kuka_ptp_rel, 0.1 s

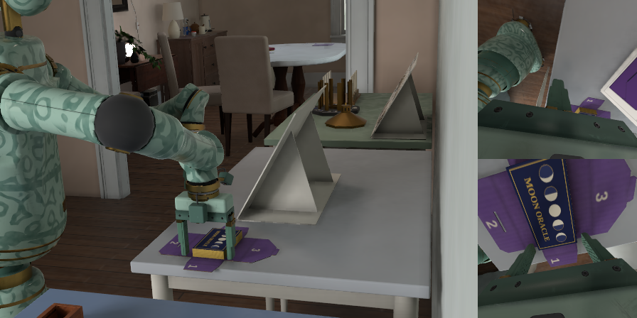R joints 98 47 -113 109 -123 79 -19, 458 -224 18, 1 0 -100, 88 -48 1, 90. L joints 59 26 -53 104 115 -128 -9, 453 85 71, -12 -22 -97, 89 -46 0, 0. Torso joints 266. Base. Camera 340 -1429 530, 15 95 -26, 98 -17 -5

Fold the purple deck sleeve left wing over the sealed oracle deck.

R: PTP_REL {A1 -0.16, A2 0.69, A3 -0.20, A4 0.30, A5 -0.26, A6 -0.28, A7 -0.17}
R: GRIP(87.6)
